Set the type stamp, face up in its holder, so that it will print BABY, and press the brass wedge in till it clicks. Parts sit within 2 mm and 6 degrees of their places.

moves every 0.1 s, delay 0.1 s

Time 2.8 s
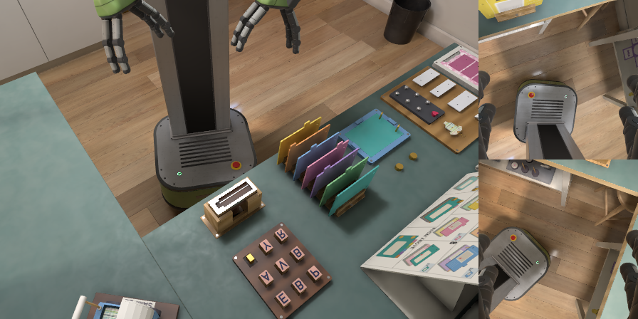C554 R445629418533592479448500415126t518426647i518574647m482574647r482426647e411606498 L515638435485594469407476472126t518574647i518426647m482426647r482574647e506614521

hold
B501500503
B505500512
R500500500 L500500500 B510501524
B514502535
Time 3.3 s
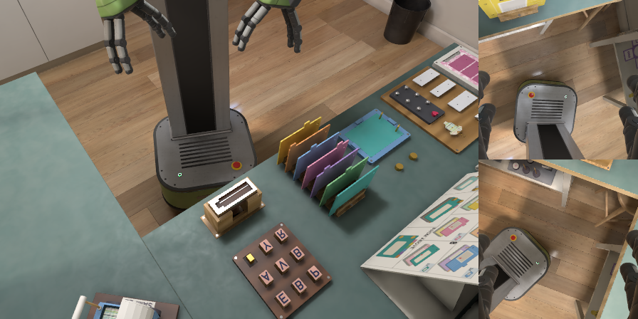C554 R448629416534592480451499413126t518426647i518574647m482574647r482426647e412606495 L517638436486594468408476469126t518574647i518426647m482426647r482574647e506614520

B518503546
B523503557
B527504565
B529504572
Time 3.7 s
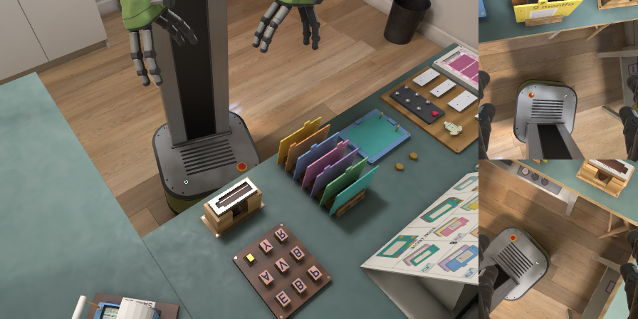C554 R467629407537592486465500406126t518426647i518574647m482574647r482426647e418606479 L532638437491594467414476455126t518574647i518426647m482426647r482574647e507614519

B530505577
B532505580
B533506581
B533506582
